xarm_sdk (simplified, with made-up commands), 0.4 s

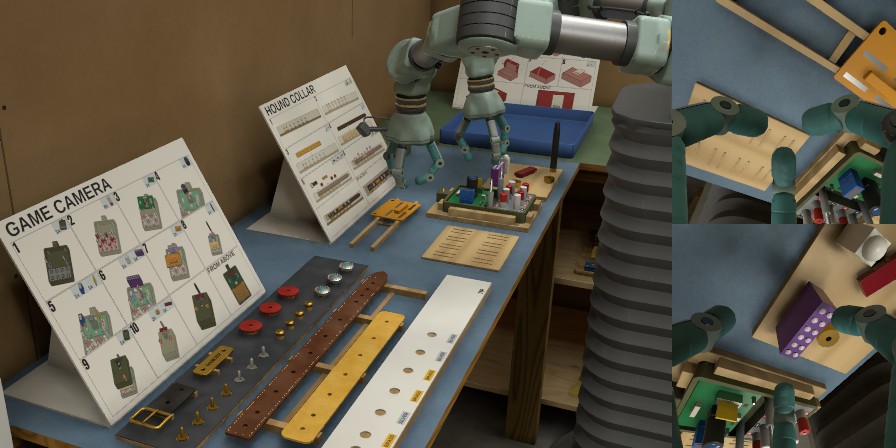R 485 -166 81, -17 1 -99, -98 -4 17, 76, tips 0 -46 146, 39 23 147, -40 23 147. L 559 184 112, 0 0 -100, 86 -51 0, 27, tips 0 22 133, 18 -10 132, -18 -11 133. Base. Camera 70 1642 663, 37 -85 -38, -92 -40 0
right.set_servo_cartesian([484.6, -166.1, 80.5, 170.2, 1.1, -87.8])
right.set_gripper_position(452)
right.move_thumb(0.0, -46.0, 146.4)
right.move_index(39.2, 22.8, 146.9)
right.move_middle(-39.8, 23.2, 146.9)
left.set_servo_cartesian([559.4, 184.1, 112.2, 179.8, -0.1, 59.5])
left.set_gripper_position(160)
left.move_thumb(0.0, 22.1, 132.7)
left.move_index(18.0, -10.3, 132.4)
left.move_middle(-18.4, -10.8, 132.5)
base.move(0.0, 0.0, 0.0)

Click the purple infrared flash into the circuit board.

right.set_servo_cartesian([484.9, -172.5, 69.5, 170.0, 0.0, -90.9])
right.set_gripper_position(454)
right.move_thumb(0.0, -46.2, 146.4)
right.move_index(39.2, 22.6, 147.0)
right.move_middle(-40.1, 23.4, 146.9)
left.set_servo_cartesian([559.5, 184.2, 112.0, 179.8, -0.1, 59.5])
left.set_gripper_position(163)
left.move_thumb(0.0, 22.4, 133.2)
left.move_index(17.8, -10.4, 131.6)
left.move_middle(-18.7, -10.9, 132.7)
